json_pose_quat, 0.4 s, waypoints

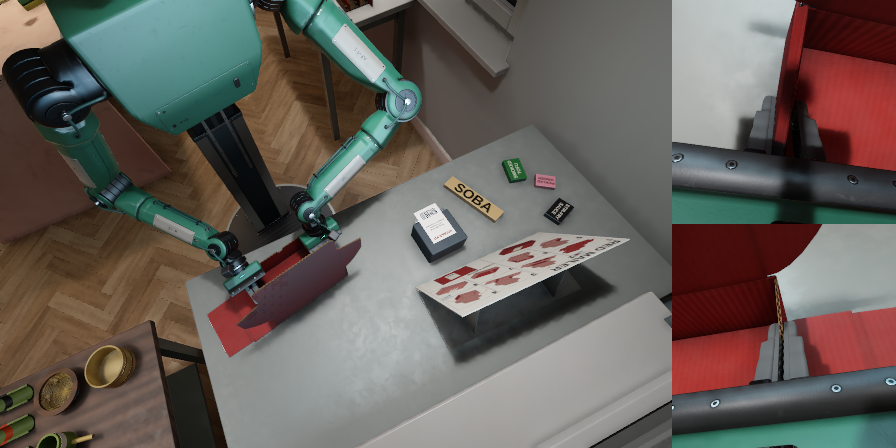R 466 -185 58, 87 0 -50, 0 -100 0, 2. L 452 61 31, 43 1 -90, 0 -100 -1, 16. Base. Camera 839 -72 1049, -41 18 -89, 58 81 -10
{"right": {"position": [0.466, -0.185, 0.058], "rotation": [0.001, -0.866, -0.001, -0.501], "gripper": 0.002}, "left": {"position": [0.452, 0.061, 0.031], "rotation": [0.004, -0.976, 0.002, -0.220], "gripper": 0.016}, "base": [0.000, 0.000, 0.000]}

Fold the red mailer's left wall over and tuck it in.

{"right": {"position": [0.466, -0.187, 0.049], "rotation": [-0.001, -0.864, 0.004, -0.503], "gripper": 0.000}, "left": {"position": [0.453, 0.066, 0.020], "rotation": [0.025, -0.976, 0.006, -0.215], "gripper": 0.008}}
